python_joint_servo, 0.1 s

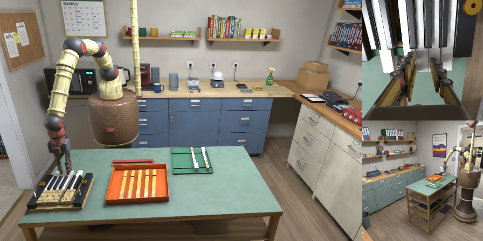R joints 15 36 34 74 0 35 -14, 641 -164 72, -1 0 -100, -1 -100 0, 26. Torso joints 403. Base. Camera 1715 334 853, -90 10 -42, 10 99 2
arm.servo_j([0.263, 0.636, 0.599, 1.296, -0.005, 0.614, -0.250])
arm.gripper.move(0.026)
torso.move(0.403)
base.move(0.000, 0.000, 0.000)

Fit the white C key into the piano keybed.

arm.servo_j([0.261, 0.629, 0.598, 1.300, -0.005, 0.618, -0.253])
arm.gripper.move(0.036)
